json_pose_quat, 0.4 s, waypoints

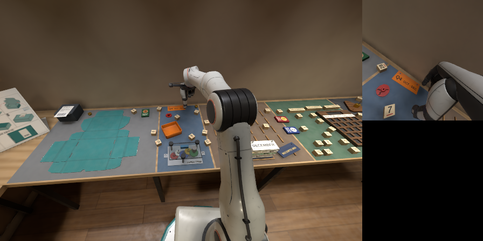R 808 165 858, -2 1 -100, 99 13 -1, 45, tips 22 21 176, 21 112 177, 9 62 105, -14 57 93, -30 56 84. Base. Camera 25 160 1433, 72 2 -70, 3 -100 0
{"arm": {"position": [0.808, 0.165, 0.858], "rotation": [0.008, -0.659, -0.752, 0.003], "gripper": 0.045, "thumb": [0.022, 0.021, 0.176], "index": [0.021, 0.112, 0.177], "middle": [0.009, 0.062, 0.105], "ring": [-0.014, 0.057, 0.093], "little": [-0.030, 0.056, 0.084]}, "base": [0.000, 0.000, 0.000]}

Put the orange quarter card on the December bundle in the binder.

{"arm": {"position": [0.816, 0.162, 0.845], "rotation": [0.002, -0.660, -0.751, -0.002], "thumb": [0.021, 0.021, 0.176], "middle": [0.009, 0.061, 0.105], "ring": [-0.014, 0.058, 0.093]}}
